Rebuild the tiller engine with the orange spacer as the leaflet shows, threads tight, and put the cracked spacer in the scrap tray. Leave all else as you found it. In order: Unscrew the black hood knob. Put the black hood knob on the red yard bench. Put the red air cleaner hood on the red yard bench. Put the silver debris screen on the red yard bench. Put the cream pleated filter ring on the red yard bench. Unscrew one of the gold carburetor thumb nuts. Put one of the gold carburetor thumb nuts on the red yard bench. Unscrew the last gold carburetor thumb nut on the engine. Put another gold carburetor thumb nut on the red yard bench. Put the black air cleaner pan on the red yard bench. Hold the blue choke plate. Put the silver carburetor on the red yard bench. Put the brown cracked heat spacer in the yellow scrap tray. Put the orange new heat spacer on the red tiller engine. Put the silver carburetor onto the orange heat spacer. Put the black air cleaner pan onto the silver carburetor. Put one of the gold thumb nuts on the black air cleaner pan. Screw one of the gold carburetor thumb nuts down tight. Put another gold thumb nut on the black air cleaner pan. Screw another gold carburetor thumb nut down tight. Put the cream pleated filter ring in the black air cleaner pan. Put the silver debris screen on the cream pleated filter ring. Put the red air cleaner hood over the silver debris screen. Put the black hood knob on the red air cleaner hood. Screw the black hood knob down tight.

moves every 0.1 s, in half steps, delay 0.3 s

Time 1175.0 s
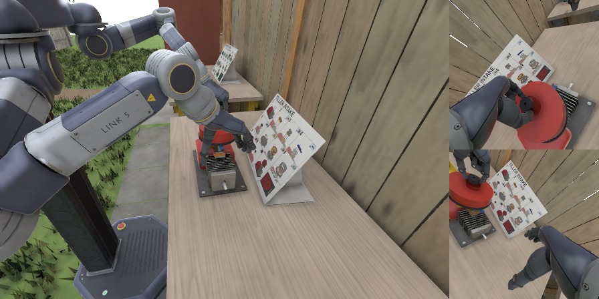C534 R500569352500600501580500560096t515488623i521606624m504607626r487607622l472605602e427547286 L494580428500600500403500524018t516475624i514430626m507455563r490457556l478459551e436506504

L498498501500404500500t499505500i500497500m500501505r500502503l501502502
L499498503502402499500i501498500m500501506r500501506l500502505e547512415
L499500503502402499500t499495500i501506500m499501510r500501509l500502508
L497500502503402501500t499495500e535526418
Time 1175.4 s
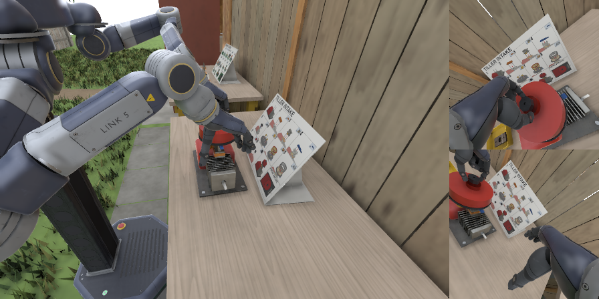C534 R500569352500600501580500560096t515488623i521606624m504607626r487607622l472605602e427547286 L494580428500600499405499470024t516479624i514426626m507455563r490458556l478459551e443505494

L497500502501410502500t499495500i500506500r500500504
L497498502500448500500t500499500i500503499m500500501
L495500503500490500500t502493499i501509498m500500499r500500499l501499499
L495498503500518500500t503486497i502515496m500500497r500500497l501499497e497490507
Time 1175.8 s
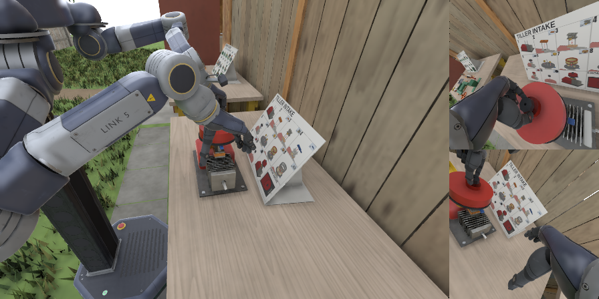C534 R500569352500600500580500560096t515488623i521606624m504607626r487607622l472605602e427547286 L494580428500600500449500414019t515477624i515429626m506457573r490460565l478461559e452509477

L497498502500534500500t503485497i502516496
L498498501500550500500t501484496i501517496m500500497r500500497l501500498
L498498501500562500500t499490497i501512497m500500497r500500497l500500498e482480542
L498498501500568500500t497492498i501510498m500500497r500500497l500500498
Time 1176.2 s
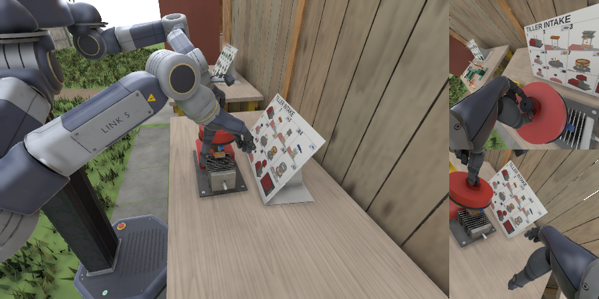C534 R500569352500600501580500560096t515488623i521606624m504607626r487607622l472605602e427547286 L494580428500600500453500412018t516476624i516431625m506457572r490460564l479460557e453511473

L497498502500568500500t495491498i502511497m500500497r500500497l500500498
L497498502499568498500t495489498i502513497m500500497r500500497l500499498e470488557
L496498500499568498500t495488497i503515496m500500497l500499498
L496498500500570500500t495486496i503516495m500500497r500499498l500499498
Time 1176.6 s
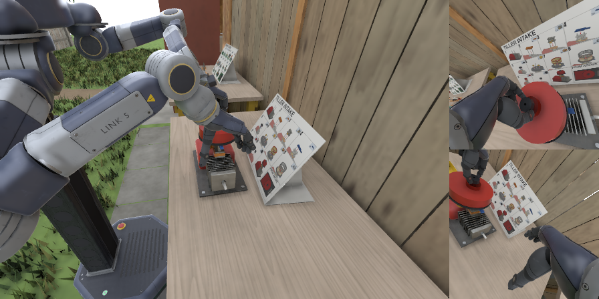C534 R500570352500600501580500560096t515488623i521606624m504607626r487607622l472605602e427548286 L494580428499600500418500442016t519475624i514431625m506457568r490460560l479460554e449507482

L497498499500570500500t494487496m500499498e464498554
L497498499500568500500t493488497i503516496l500499499
L497498499497562499500i503517496m500499499r499499499
L497498499497538499500t490487496
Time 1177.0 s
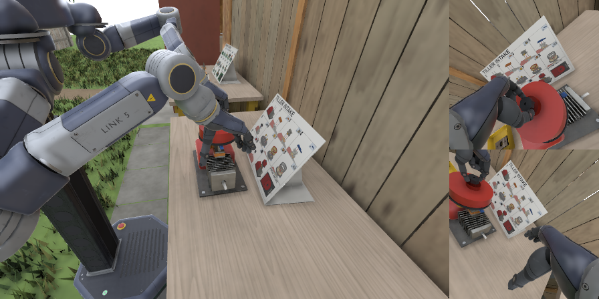C534 R500569352500600501580500560096t515488623i521606624m504607626r487607622l472605602e427548286 L494580428500600501400500490015t520474624i514431625m506456564r491459557l478459552e443506495

L497498499499514498500
Lt488489496r500498499
Lt488490497i504516496
Lt492493498i502511497r500499500
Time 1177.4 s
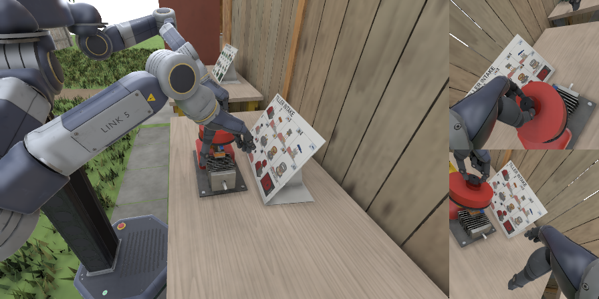C534 R500569352500600501580500560096t515488623i521606624m504607626r487607622l472605602e427548286 L494580428500600500403500524016t522473624i514431625m506455563r490458556l478458551e436506504

L494498499500500500500t497497499i501504499r500501500e501492497
L496498500500492500500t500501500i500499500
L496498500499462503500t500502500i500498500r500501500
L497498499499428503500t500503500i500497500e540502448
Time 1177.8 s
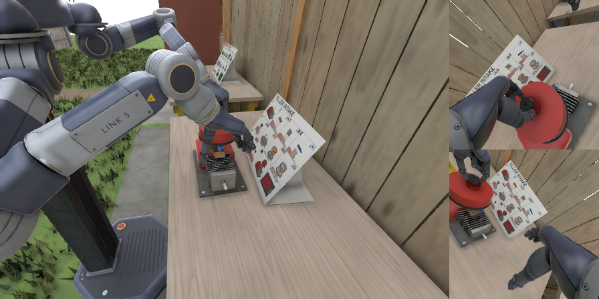C534 R500569352500600501580500560096t515488623i521606624m504607626r487607622l472605602e427547286 L494580428501600500403501524016t521474624i514431625m506455563r490457556l478458551e436506504

L498500501500410500500t500504500i500497500
L499500503502404499500t497505501i500497500m500501505r500500503l501502502e551506420
L499498503502404499500t496504501i501498500m500502507r500501504l501503503
L499498503502404499500t494497500i501505500m500501510r500501509l500502508e540514415
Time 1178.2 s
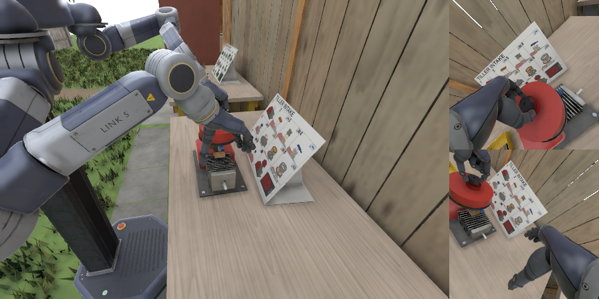C534 R500569352500600500580500560096t515488623i521606624m504607626r487607622l472605602e427547286 L494580428499600499401499487021t521477624i514427625m506455563r490458556l478458551e441505498

L497500502502402499500t496494500r500501507
L497498502503410501500i500505500l500500504
L497498502501448502500t500498500
L498500504500488500500t501493498i501508498m500499499r500500499l501500499
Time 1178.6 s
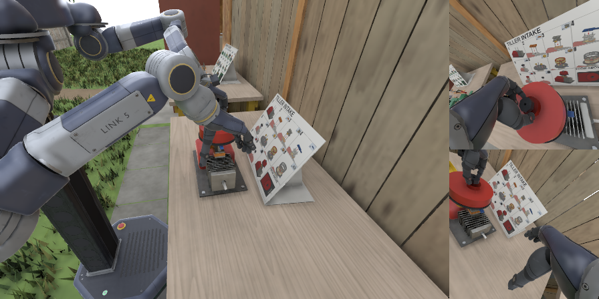C534 R500570352500600501580500560096t515488623i521606624m504607626r487607622l472605602e427547286 L494580428500600499434500424021t516479624i515428625m506457572r490460563l479461557e450508481

L496500505500516500500t502487496i502515496m500500497r500500497l501500497e497490507
L496498505500534500500t502484496i502517496m500500497
L497498502500550500500m500500497r500500497l501500497
L498498501500562500500t499484496m500500497r500500497e483484544
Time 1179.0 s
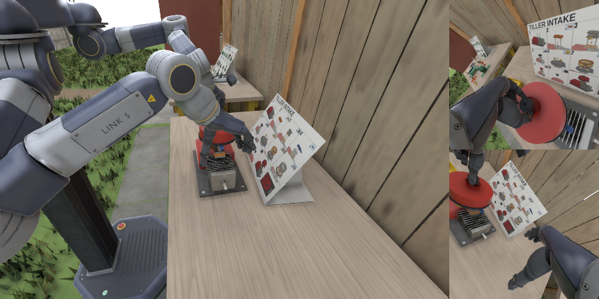C534 R500570352500600501580500560096t515488623i521606624m504607626r487607622l472605602e427547286 L494580428500600500460500409017t515475624i515430625m506456573r490460565l479461559e453512472

L498498501500568500500t496484496m500500497l501499498
L498498501499570498500t494485496i503516496m500500497r500500497l500500498e474484555
L498498501499570498500t491487496i503515496m500500497l500500498
L497498502500570500500t489489497i503515496m500500497r500499497l500500498e465488560
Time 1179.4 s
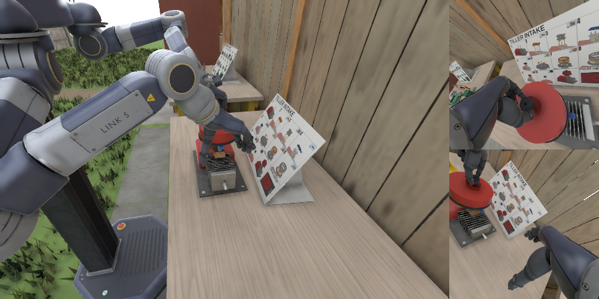C534 R500569352500600501580500560096t515488623i521606624m504607626r487607622l472605602e427547286 L494580428499600500427500432015t521474624i515431625m506457569r490460561l479461555e451508479

L496498500500570500500t486490497i503513496m500500497l500499498
L494498506500568500500t487492498i502512497m500499498
L493498512500566500500r499499499l500499499e461500554
L494498513500560500500i502513497m500499499e464498547
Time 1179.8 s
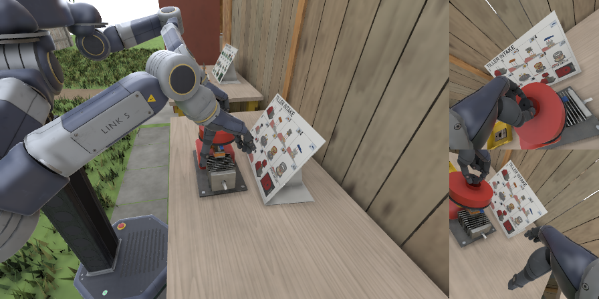C534 R500570352500600501580500560096t515488623i521606624m504607626r487607622l472605602e427548286 L495580427500600500402500478012t523471624i515432625m506457565r491459558l479461553e445505491

L496498517500536500500t488496498i502510498r499499499l500499499e476498530
L500498519500512500500t493500500i500505499r500499499e488498515
L500498519t493503500i500503499l500499500e494500509
Lt491505501i499501500m500500501r500500501l500500501
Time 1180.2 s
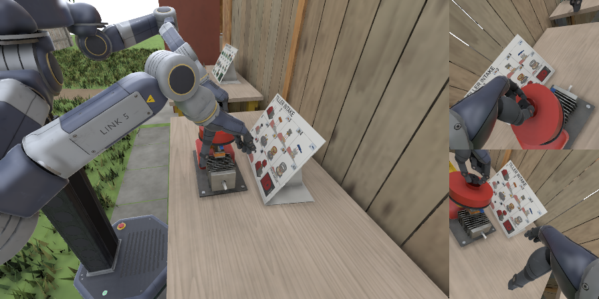C534 R500569351500600501580500560096t515488623i521606624m504607626r487607622l472605602e427547286 L494580426500600500403500524007t523467623i516434625m506455563r490458557l479459551e438505502

L498498504500500500500t491505501i500501500m500501503r500500502l501501502
L498500504m500501504r500501503l501501503
Lt495501500i500501500
Lt499497499i499504499m500500502r500500502l500500502
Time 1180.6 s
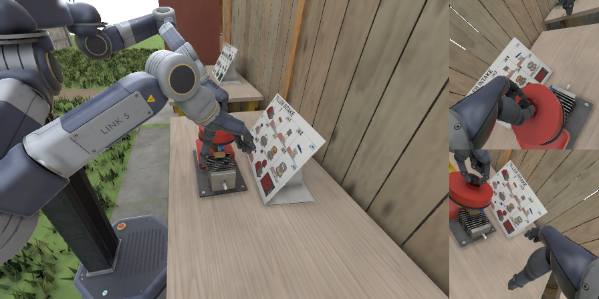C534 R500570352500600501580500560096t515488623i521606624m504607626r487607622l472605602e427547286 L494580426500600499404501527010t524469623i516432625m506455563r490458557l478459551e436506503

hold
Lm500500501r500500501
hold
hold
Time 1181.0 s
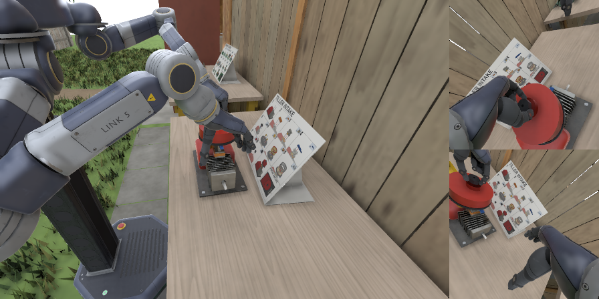C534 R500569352500600501580500560096t515488623i521606624m504607626r487607622l472605602e427547286 L494580426501600499404501528014t518473624i515432625m506456567r490458560l478460554e436506503

L497500502500500500500
hold
hold
hold
Lt500498500i500503500
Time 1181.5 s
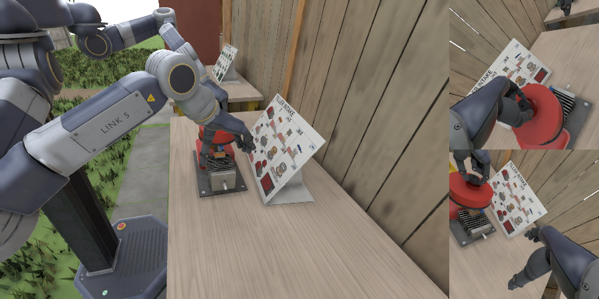C534 R500569352500600501580500560096t515488623i521606624m504607626r487607622l472605602e427547286 L494580426501600499404501529013t517473624i515432625m506456568r490459561l478460555e437506503

Lt500499500i500501500
Lt500501500i500499500
Lt500502500i500498500
Lt500504500i500497500
L498498501t500505500i500496500
Lt499509500i500493500m500500502r500500502l500500502
Li500494500m500500504r500502503l501501503
Li500496500m500500505r500502503l501502503
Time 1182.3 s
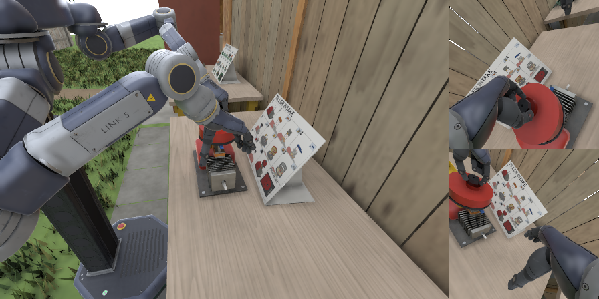C534 R500569352500600501580500560096t515488623i521606624m504607626r487607622l472605602e427547286 L494580426500600499404501528018t517476624i515429625m506456568r490459561l478460555e437506503

Lt499502500r500501503l500501503
Lm500500502l500500502
Lt499501500m500500501
L498498504t499504500i500496500
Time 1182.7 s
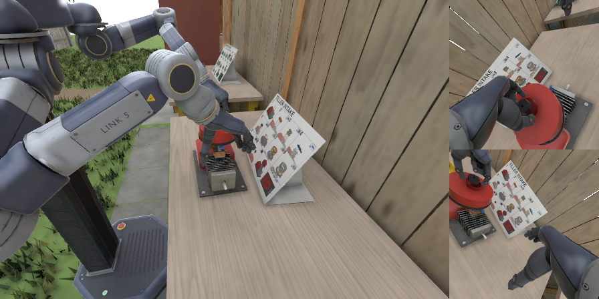C534 R500569352500600501580500560096t515488623i521606624m504607626r487607622l472605602e427547286 L494580426500600499404501528029t516483624i515422625m506456572r490460564l479461558e437506503

L499486510501496502500t499512500i500488500r500500501
L500472514t500520500i500481500
L498462516t500523499i500478498
L492458517
L485466536500498500500e467474523
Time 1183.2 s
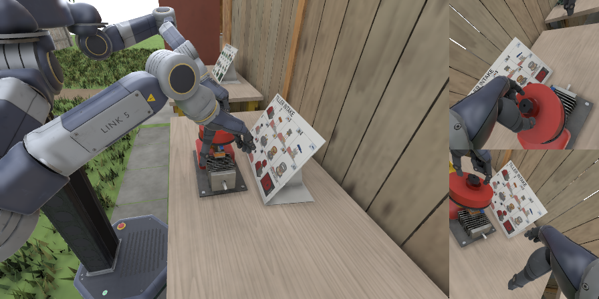C534 R500569352500600501580500560096t515488623i521606624m504607626r487607622l472605602e427547286 L494578427500600500404500526042t515492624i515413626m506456574r490460566l479461560e436505503

L477476557e453496542
L470486579e436528563
L463494595e420550571
L460498604500498500500e406540565
